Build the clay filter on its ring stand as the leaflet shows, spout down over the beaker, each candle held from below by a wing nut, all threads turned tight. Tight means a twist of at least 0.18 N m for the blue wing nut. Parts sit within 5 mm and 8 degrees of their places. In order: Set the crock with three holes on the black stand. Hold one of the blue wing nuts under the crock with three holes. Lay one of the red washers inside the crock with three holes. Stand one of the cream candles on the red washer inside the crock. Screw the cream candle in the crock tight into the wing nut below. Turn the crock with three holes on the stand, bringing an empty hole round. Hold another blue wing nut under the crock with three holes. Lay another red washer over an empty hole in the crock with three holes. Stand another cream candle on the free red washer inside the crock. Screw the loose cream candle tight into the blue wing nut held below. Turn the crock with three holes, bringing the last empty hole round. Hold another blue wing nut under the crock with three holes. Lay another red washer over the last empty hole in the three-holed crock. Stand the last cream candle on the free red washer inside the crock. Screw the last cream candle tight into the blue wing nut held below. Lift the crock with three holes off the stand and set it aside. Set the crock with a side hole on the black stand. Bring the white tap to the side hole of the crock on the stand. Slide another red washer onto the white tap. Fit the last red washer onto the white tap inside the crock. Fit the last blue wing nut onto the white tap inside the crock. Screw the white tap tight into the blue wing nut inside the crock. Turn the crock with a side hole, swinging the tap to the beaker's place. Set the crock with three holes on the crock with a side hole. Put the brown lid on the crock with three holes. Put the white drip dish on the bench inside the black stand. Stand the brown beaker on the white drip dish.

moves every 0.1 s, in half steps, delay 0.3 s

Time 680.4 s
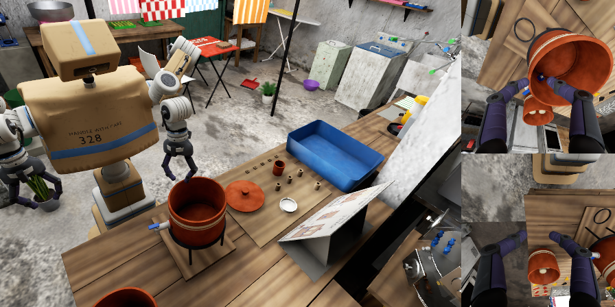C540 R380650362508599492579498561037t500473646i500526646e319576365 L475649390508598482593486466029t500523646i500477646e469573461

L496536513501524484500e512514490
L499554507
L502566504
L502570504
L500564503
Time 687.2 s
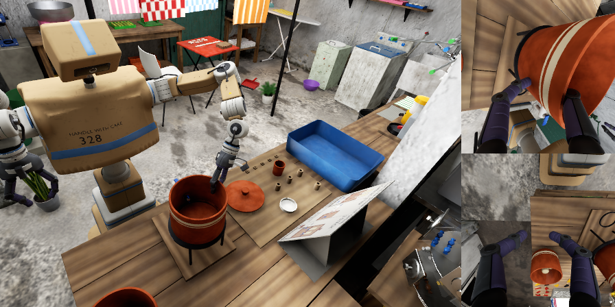C540 R380649362507599491580500561037t500473646i500526646e320576365 L503670396471583453458445428006t500504645i500482648e508601485

L496498502499500501500
hold
hold
L496498502504500498500
L496498502510500495500e492504471
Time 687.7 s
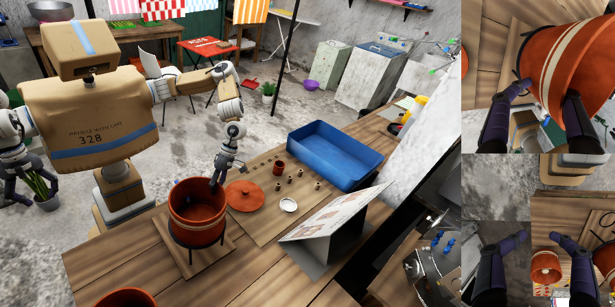C540 R380649362507599491580500561037t500473646i500526646e320576365 L503671395474586457456450426004t500504645i500484647e506599481

L496498502513500493500i500543473
L496498502513500493500
L496498502514500491500
L496508502513500493500t500481489i500532483
L496508502507500496500t500493497i500511496
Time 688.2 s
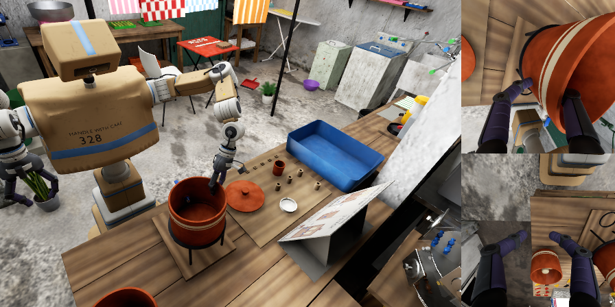C540 R380649362507599491580500561037t500473646i500526646e320576365 L503672395479591465453459422002t500504644i500486647e503598475

L497506503t500501500i500498500
L497504503500500500500t500503500i500496501
L497504503t500505500i500494501
Lt500517500i500487500
Lt500517501i500489499
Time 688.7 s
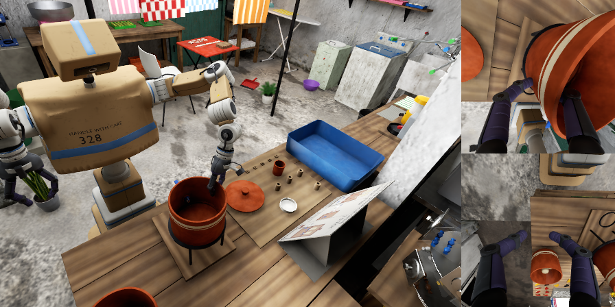C540 R380649362507599491580500561037t500473646i500526646e320576365 L503673395483594471452466419007t500507645i500484647e501596471

Lt500512501i500496499
Li500501500
Li500503500
L499492501
L499472504
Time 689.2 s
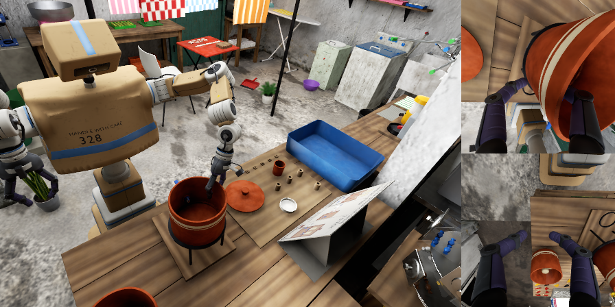C540 R380649362507599491580500561037t500473646i500526646e320576365 L503673395482594471452466419032t500523646i500475647e501596471

L500448506501502499500
L500428506501504499500
L499420504501504499500
L499424504501504499500
L497438503
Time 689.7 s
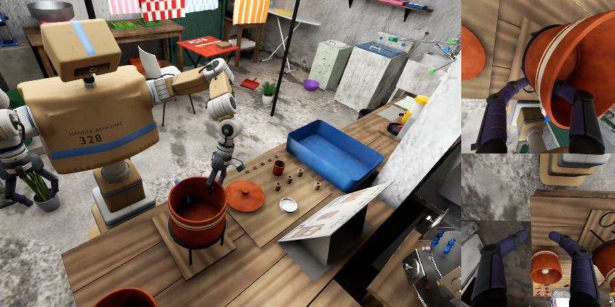C540 R380649362507599491580500561037t500473646i500526646e320576365 L503662396483594471450466420031t500524646i500477647e498592471

L499464501
hold
hold
hold
hold
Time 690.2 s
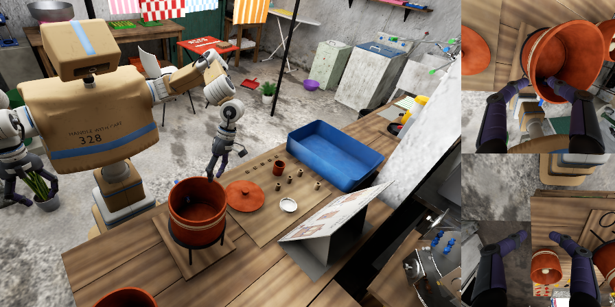C540 R380649362507599491580500561037t500473646i500526646e320576365 L503652396483594472449467420030t500524646i500477647e493586470

hold
L497498503
L496500504
hold
hold
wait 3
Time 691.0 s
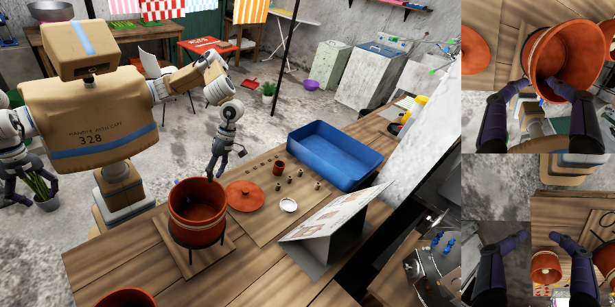C540 R380649362507599491580500561037t500473646i500526646e320576365 L503652396483594472449467420030t500524646i500477647e493586471

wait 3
R514488488501488499500t500502500i500497500e511494505 L498476514507480507500
R533484474503476497500t500511497i500483495e523494502 L497458530513456512500
R554500455505460494500t500504499i500494499e539504488 L489460544519434518500
R568524440504446493500t500514496i500481494 L479478552523422519500
R576536431500438489500t500496502i500506503 L475492553526414519500e504490528
R576540431494436486500 L473498552525412518500e502488530
R573538434490434485500 L470500552524412515500e504490528
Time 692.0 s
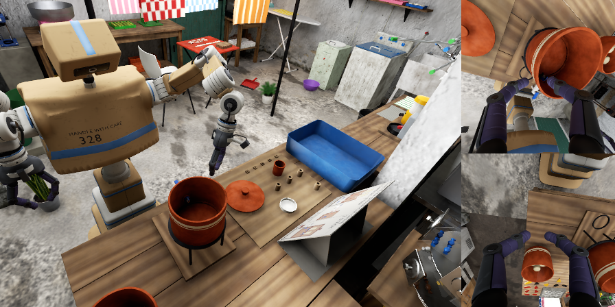C540 R388649355510599497565496576020t500480644i500517644e327576363 L502646403483595475483472405030t500524646i500477647e493583474

R572538436484432485500 L470502549523412513500e501490525
R576538434480432486500e563540480 L472504547522410512500e497488527
R575538436476434488500i500501500e566548480 L472506547520410508500e499492524
R576540434470434491500i500501500e570552484 L470504549519408507500e498490526
R577540436466436492500e575552491 L470504546516408504500e498490523
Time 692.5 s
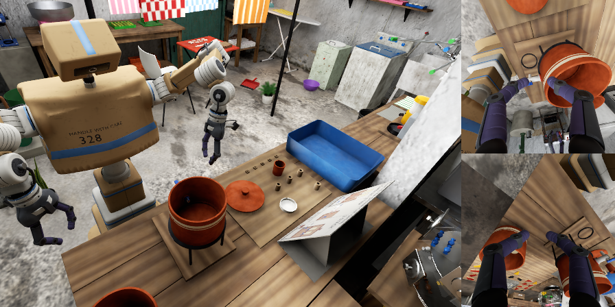C540 R410661335522597500504499600029t500476646i500522647e342584358 L494646417487598483566496425030t500524646i500477647e494580484

R576540437466440495500e581558499 L469504548513408501500e494488524
R575542438466444498500e585562506 L469504550511406500500e494488524
R559544452472456501500e571562506 L469504553507408498500e496494524
R540544466479470499500e553554506 L468504552504410496500e501498523
R521528484487484499500 L467504549501418496500e499498518
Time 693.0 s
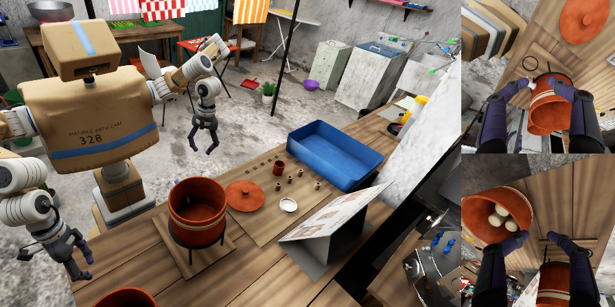C540 R431672318529595489451525584030t500476646i500523647e362598357 L487648429497599488600503499030t500524646i500477647e493577493

L470502543500432497500
L481500529500460497500
L493500510500486500500
hold
hold
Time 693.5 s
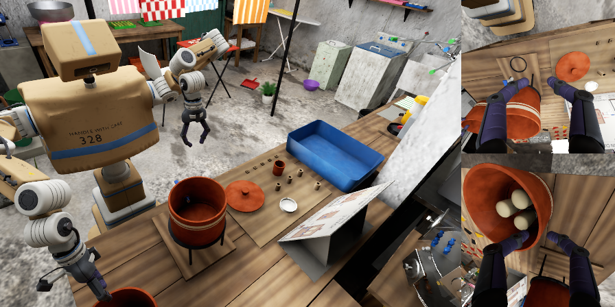C540 R437678313531594484439532573030t500476646i500523647e369604357 L481650440507599490582500558030t500524646i500477647e493576499

L496496502
hold
R493498502
hold
hold
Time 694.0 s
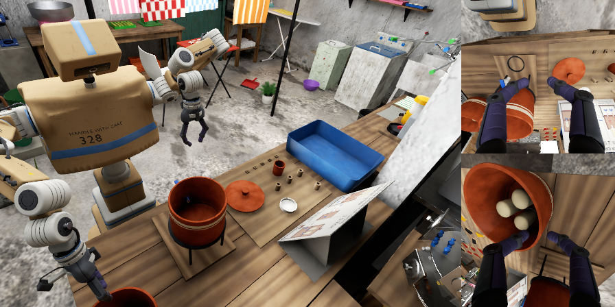C540 R437678313531594484439532573030t500476646i500523647e369604357 L481650440507599490580500560030t500524646i500477647e493576499

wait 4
R496498502
hold
R496510502499502501500
R499534501495504506500e524532504
R500556500489506512500
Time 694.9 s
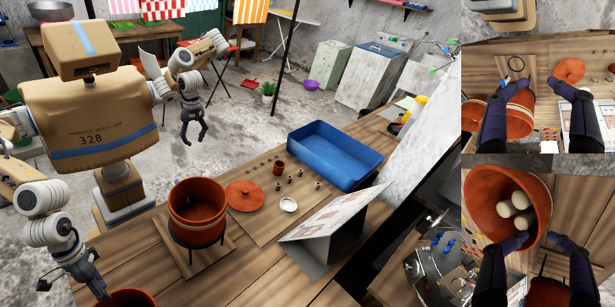C540 R436678313531594484440532573030t500476646i500523647e368604357 L481650440507599490580500560030t500524646i500477647e493576499

R500568500488506513500
R500568500489506512500e540556516
R499564501
R497550503
R496522502
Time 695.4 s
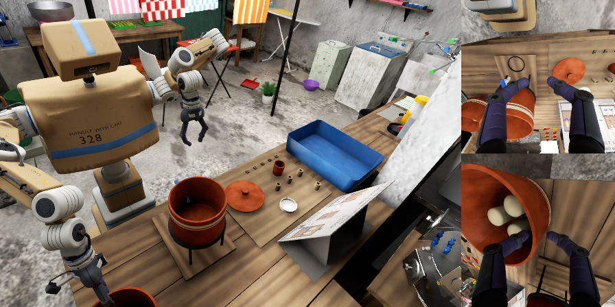C540 R437690312523595477440532573030t500476646i500523647e375614359 L481650440507599491580500560030t500524646i500477647e493576499

hold
hold
Rt500505500i500494500
hold
Rt500505500 L497498500
Rt500505500i500494500
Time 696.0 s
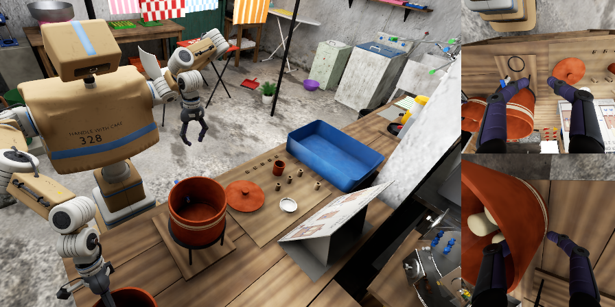C540 R437699312521594475440533573030t500476646i500523647e377619359 L481650440507599490580500560030t500524646i500477647e493576499

Rt500505500i500494500
Rt500505500i500494500
Rt500505500i500494500
Rt500505500i500494500
Rt500505500i500499499
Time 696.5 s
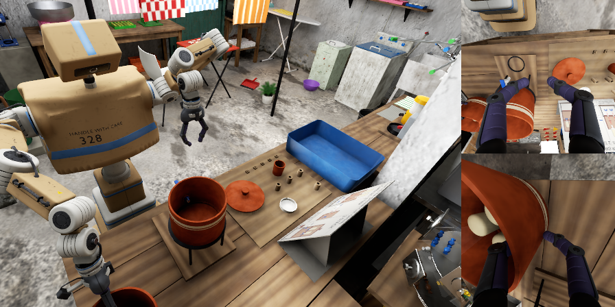C540 R437699312521594475440533573011t500486646i500513647e377619359 L481650440507599490580500560030t500524646i500477647e493576499

Rt500505500i500500499
Rt500501499i500496498
Rt500509495i500481492
Rt500518489i500466482
Rt500526484i500458472
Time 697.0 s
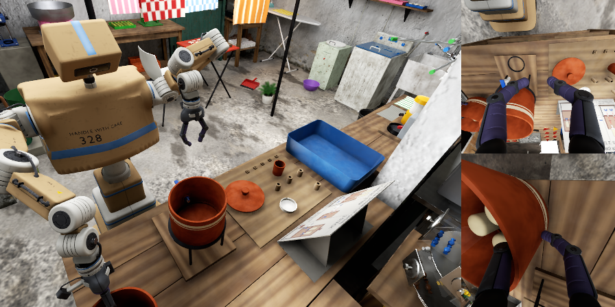C540 R437699312521594475440533573005t500491647i500513647e377619359 L481650440507599490580500560030t500524646i500477647e493576499

R496496502t500526484i500460473
R494496500496500496500
R494496500487500490500
R496496502480502484500
R497496500477502481500
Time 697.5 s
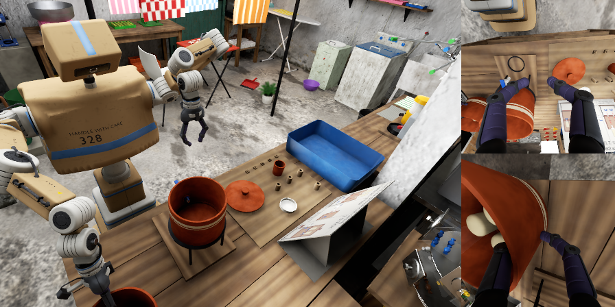C540 R437699312521594474440533573001t500492645i500509646e376618358 L481650440507599490580500560030t500524646i500477647e493576499

R499492499475500479500
R500488494474500478500
R503480494475500477500
R501472496480502481500
R500462497484502485500t500523486i500455470
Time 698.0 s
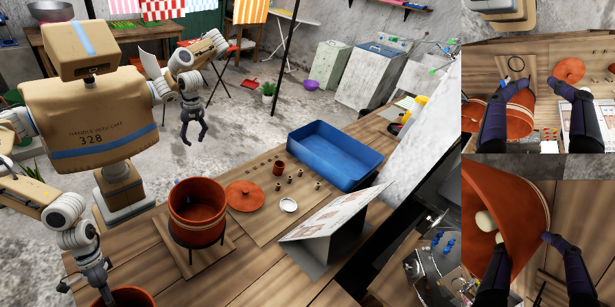C540 R436700312533585459446553565003t500493645i500513648e365617351 L481650440507599491580500560030t500524646i500477647e493576499

R500454500
R501450501t500521487i500451467
R499444504487500490500t500523485
R502446504
R500444503
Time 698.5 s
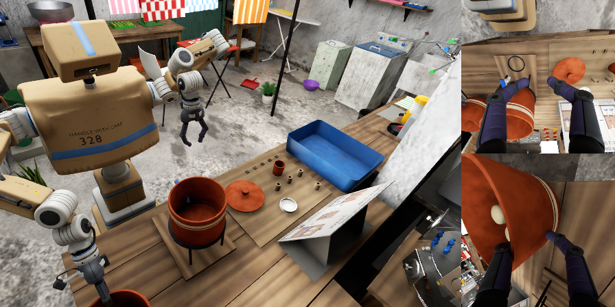C540 R436694311537582456449558564011t500495644i500522650e361614350 L481650440507599491580500560030t500524646i500477647e493576500

R500456503
R500468503
hold
hold
hold
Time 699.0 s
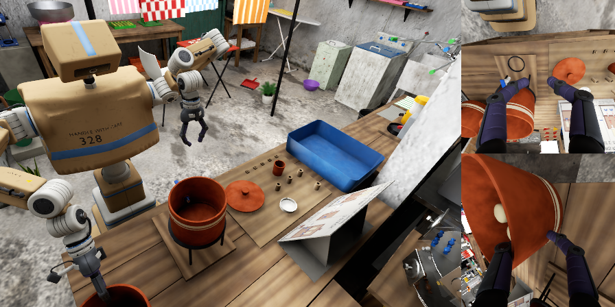C540 R437686311538581455449559563010t500495644i500522650e359609350 L481650440507599491580500560030t500524646i500477647e493576500

R499484501486500492500
R499484501484500491500
R499484501484500491500
hold
R497486503487500490500
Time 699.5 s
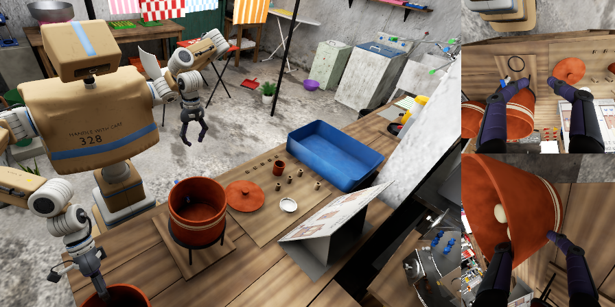C540 R437686311538580454450560562010t500495644i500522650e359609350 L481650440507599491580500560030t500524646i500477647e493576500

hold
hold
hold
R500484503487500493500
R499482504
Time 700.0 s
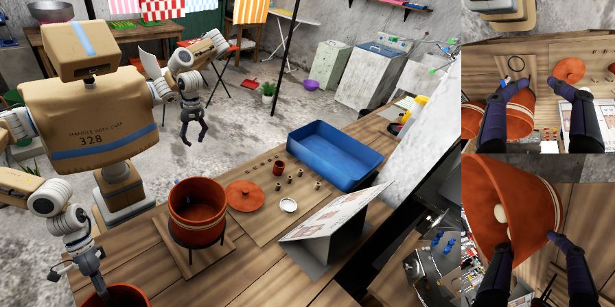C540 R437686311540579453450562561010t500495644i500522650e358609350 L481650440507599491580500560030t500524646i500477647e493576500

R493462516
R487438532
R483418544
R482410551486500492500
R483408553
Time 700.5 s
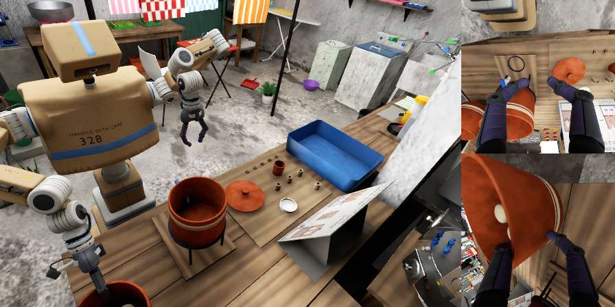C540 R435682314539579452450562561011t500495644i500522650e357606350 L481650440507599491580500560030t500524646i500477647e493576500

R482408551487498493500
R480410550
R479410552489500495500
R479408552e492448531
R479408552486500495500e491442538
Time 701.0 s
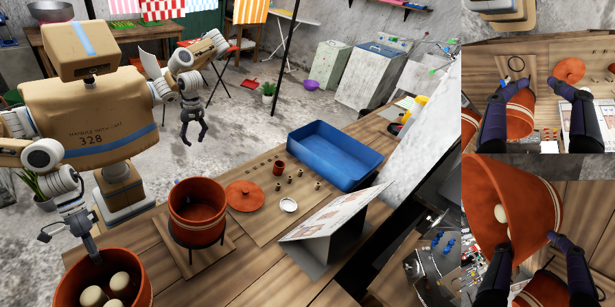C540 R430660328540578452450563560011t500495644i500522650e351593354 L481650440507599491580500560030t500524646i500477647e493576500

R479410552e487436548
R480408553e482430560
R479410552489500495500e480438559
R477410550e480450553
R476410549e480458547
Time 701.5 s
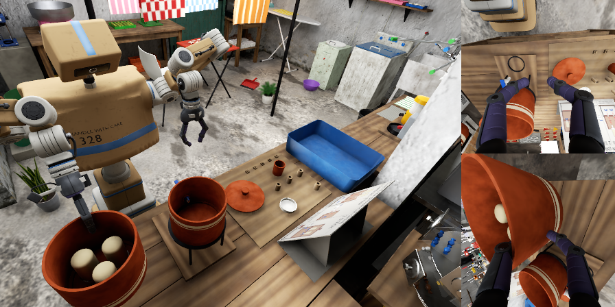C540 R426641340540578451449563559011t500495644i500522650e347578365 L481650440507599491580500560030t500524646i500477647e493576499

R477410547487500493500e478454559
R479416546e479456560
R483428539e484470549
R488452524e494484530
R493472507e498494514
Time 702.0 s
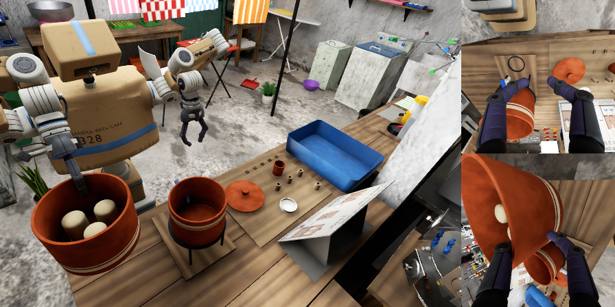C540 R421620354539578451448563558011t500495644i500522650e341566378 L481650440507599491580500560030t500524646i500477647e493576499

Re500496506
R496486499e500498503
Re500496506
Re500496506
Re500496506
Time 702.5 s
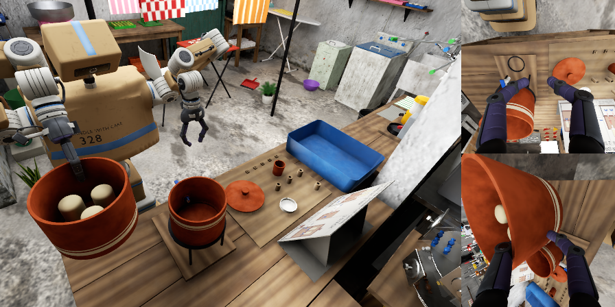C540 R420618355539578451447562558011t500495644i500522650e340564382 L481650440507599491580500560030t500524646i500477647e493576499

Re500496506 B500506500
Re500496506 B501517501
Re500496506 B502529502
Re500496506 B502540503
Re496496504 B502551503
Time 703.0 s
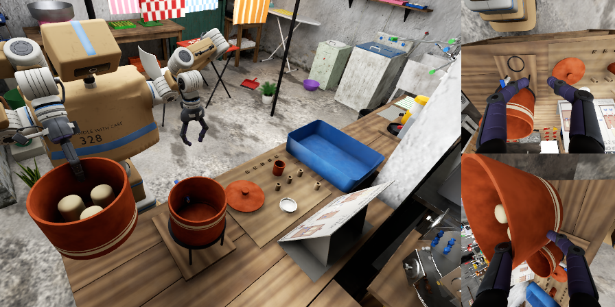C540 R423618357539578451448562558011t500495644i500522650e343564383 L484650442508599491580499560030t500524646i500477647e496576501

Re494498503 B502560504
Re494498503 B503565504
Re494498503 B503565504
Re497498503 B503566504
Re500496506 B503562505
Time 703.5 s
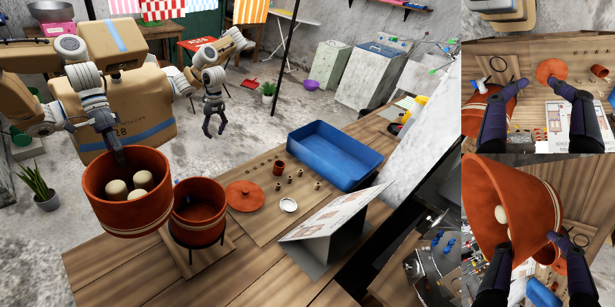C540 R449617376539578452447562557011t500495644i500522650e366564398 L509650461507599491579500561030t500524646i500477647e517576518

Re500496506 B502556504
Re500496506 B502546503
Re500496506 B502537502
Re501496507 B501523502
Re503496508 B500511501
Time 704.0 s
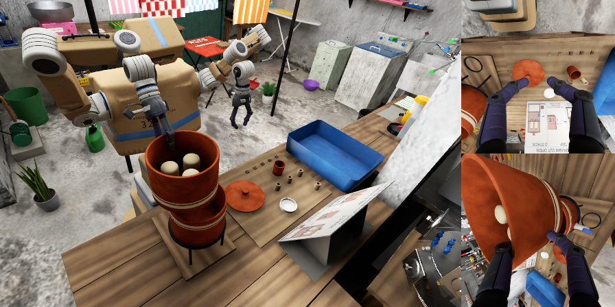C540 R473617392540578452446562556011t500495644i500522650e391564415 L531650478507599491578500562030t500524646i500477647e541576537

Re506496508
Re506496508
Re506496508
Re503496506
Re499498504
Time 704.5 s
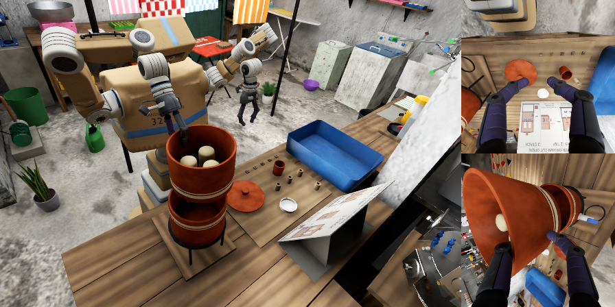C540 R477617395540578452445562556011t500495644i500522650e396564419 L535650481508599491578500562030t500524646i500477647e546576541

Re499496504
Re499498504
Re499498504
Re499496504
Re499496504
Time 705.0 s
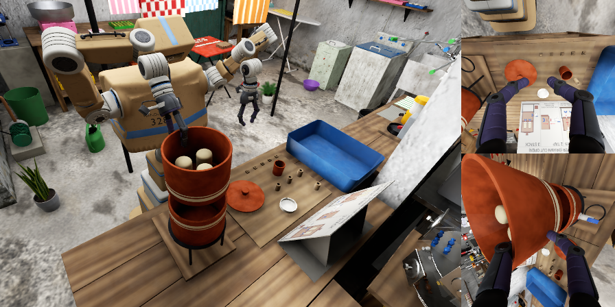C540 R477617395540578452446562556011t500495644i500522650e397564419 L536650482507599491578500562030t500524646i500477647e546576541

R496486504
hold
R497498506489502491500
R497520506487504493500
R497536503489508494500e520504500
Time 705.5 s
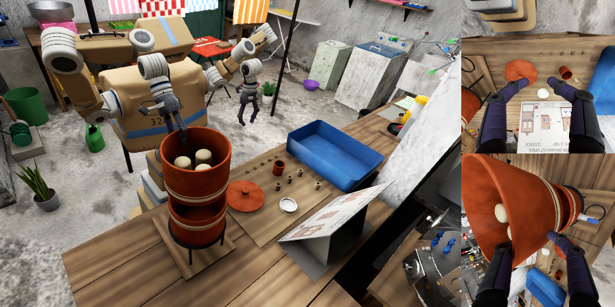C540 R477618395540578452446562557011t500495644i500522650e396564419 L536650482507599491578500562030t500524646i500477647e546576541

R496536501489510494500e521500507
R496526501e518500507
R496518504489506491500e516502504
R496506504e513502504
Re507498507
